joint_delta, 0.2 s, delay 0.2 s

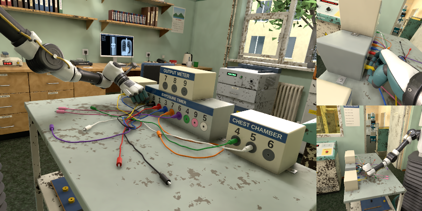R joints 37 18 38 -43 -80 134, 495 -579 834, 24 -45 -86, -61 -76 23, 0, tips 14 36 105, 18 58 108, 7 45 62, -10 42 56, -22 42 51. Torso joints 373. Base. Camera -411 -900 1109, 92 27 -27, 30 -95 8

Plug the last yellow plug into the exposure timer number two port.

R529499455492513511500t507523485i506477483m500500500r500500500l500500500 B500500500
